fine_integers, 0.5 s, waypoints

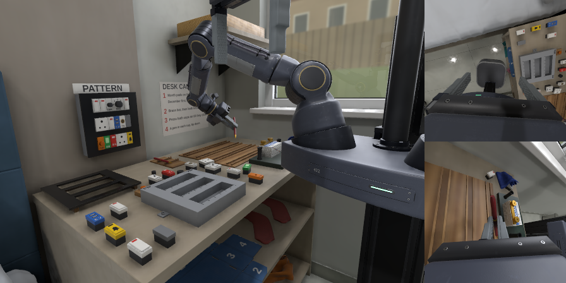R 9 -618 926, -73 25 -63, -24 78 58, 8. L 444 -34 1147, 0 0 -100, 0 -100 0, 110. Base. Camera 680 239 1093, -53 -82 -21, -84 54 -3
923,-61785,92585,5965,-22573,-6085,840,44446,-3436,114701,-31391,1,30,11000,0,0,0

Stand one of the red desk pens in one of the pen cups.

-10650,-55865,93027,-225,-19670,-3214,608,44448,-3430,114693,-31393,1,38,11000,-21,-2,2
